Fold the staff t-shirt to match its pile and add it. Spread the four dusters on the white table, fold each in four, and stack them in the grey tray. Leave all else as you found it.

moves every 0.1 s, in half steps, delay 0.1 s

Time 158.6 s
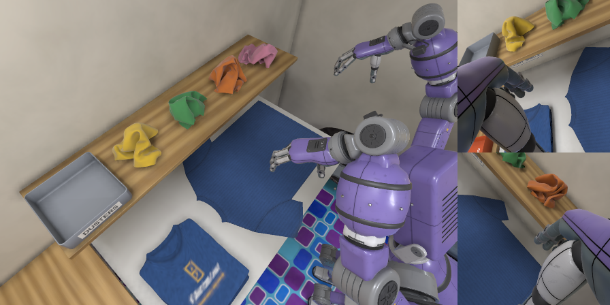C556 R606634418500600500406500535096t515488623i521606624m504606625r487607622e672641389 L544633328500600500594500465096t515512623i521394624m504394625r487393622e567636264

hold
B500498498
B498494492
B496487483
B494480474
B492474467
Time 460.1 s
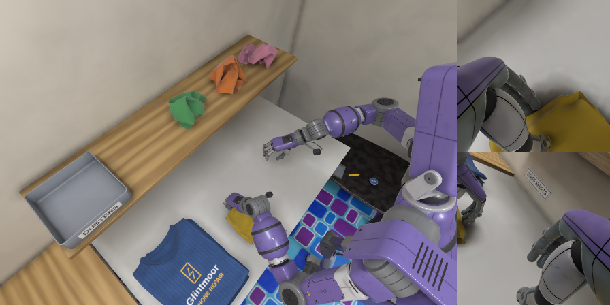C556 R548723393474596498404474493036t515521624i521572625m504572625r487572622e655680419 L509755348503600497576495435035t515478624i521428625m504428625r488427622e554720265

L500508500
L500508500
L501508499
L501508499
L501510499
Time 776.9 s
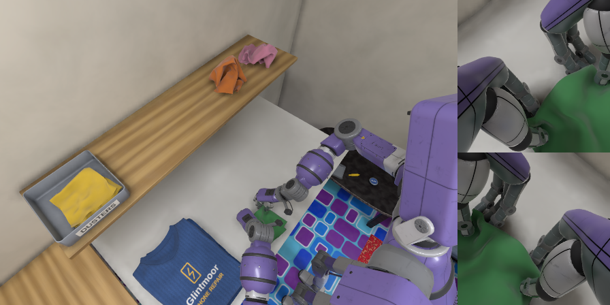C556 R537757348500599488409505540010t515532625i521556626m504560625r488555622e613679390 L522757332512599501553495416013t515471625i521445626m504441625r487445622e521705235

R501506501i500493499m500495500r500495500 Li500507499m500505500r500505500
Ri500494498m500495500r500495500 Li500506498m500505500r500505500
Rm500494499 Lm500505500
Rm500494500 Lm500505500
R503508500m500495500 Lm500506500
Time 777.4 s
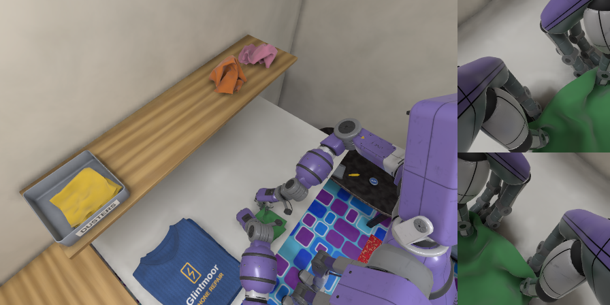C556 R537757349500599488408505540004t515531625i521548625m504553626r487548622e613679390 L521757332512599502553495416009t515473625i522451625m504447626r487452622e521705235

Ri500499500 L502508496t501480495i499508497m501505497
Rt501521494i499491496m500496497 Lt503464486i498517492m501509494
R504508499t504537484i497483491m501491494 Lt505455477i497524487m501512492
Rt506546475i496476486m501488492 L500508497
L500510497i497526486m501513493
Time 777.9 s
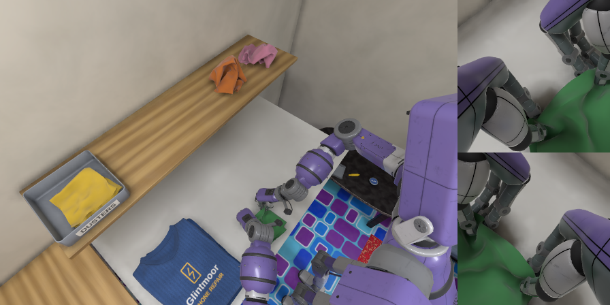C556 R537757349500599488408505540000t515533625i522546624m504550625r488547622e613679390 L522757332512599502553495416000t515465623i520451625m504451625r487453622e521705235

Lt505461478i497526485
Rt506544476m501487493 Lt505460478m500513493
Lt505459477i496526485m501513493
L500508494
Rt507544475
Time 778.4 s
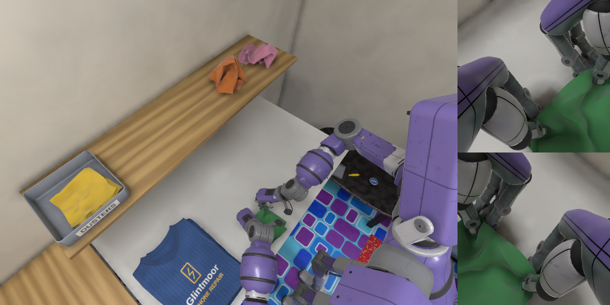C556 R537757348500599488408505540000t515535624i521548625m504550625r488547622e613679390 L522757332512599502553495416000t516464623i521451625m504453625r487453622e522705235

Rm501486492 L500510497t505459477m501513492
L500510497
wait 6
R501508499
hold
L500508497
hold
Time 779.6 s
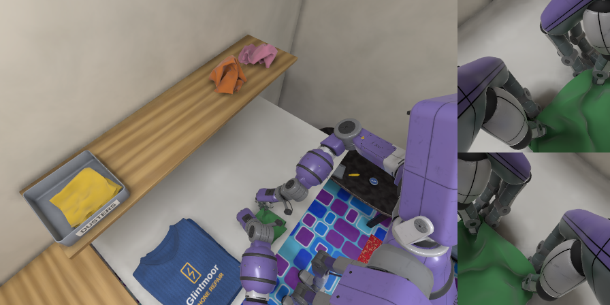C556 R537757348500599488409505540000t515535624i521548625m506550625r488547622e613679390 L522757332512599502553495416000t516463623i522451625m504453625r487453622e521705235

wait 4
R501506501 L499508496
R501498501501500501500 L499500496500500503500
R500486503503500503500 L499488493503500503500
R498470504504500507500 L497472494506500506500
R497456506505500509500t506540478i496476486m500488493 L497458497507500507500
R494450506508500509500t507541477i496475486 L496452498507500507500t505462479i496525486m501512493
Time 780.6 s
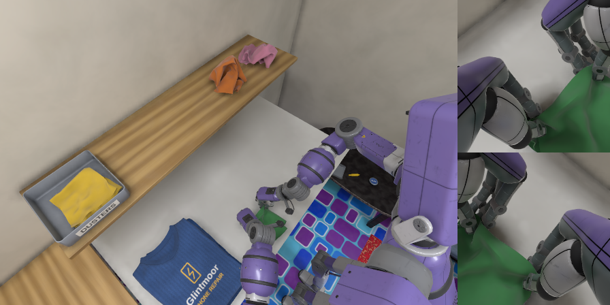C556 R537753349497599490408501540000t514537624i521548625m505549625r488547622e614678391 L521753331509599505553499415000t516463623i522451625m504453625r487453622e521704233

R493448507508500509500t508542476i496474485m501487493e500474508 L491450503507500510500t505461479i496526486m501513493
R491450505508500509500t508542476 L489450505507500510500t505459477i496527485m501513492
R491452508507500507500 L489452505505500509500
R488452508507500507500m503487493 L487452507507500507500
R487452510507500507500 L486452508507500507500
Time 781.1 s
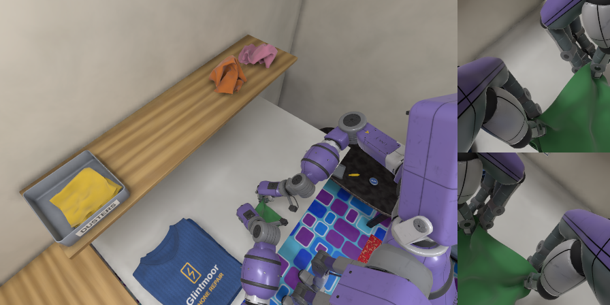C556 R534740351489599497409491540000t513538624i522548625m503549625r488547622e614673393 L519740333501599511553509416000t516463624i521451625m504453625r487453622e519702232

R486454508507500507500e497476506 L483452508507500507500
R486458508507500507500e496476504 L484456507505500509500
R490472507 L489472505
hold
hold
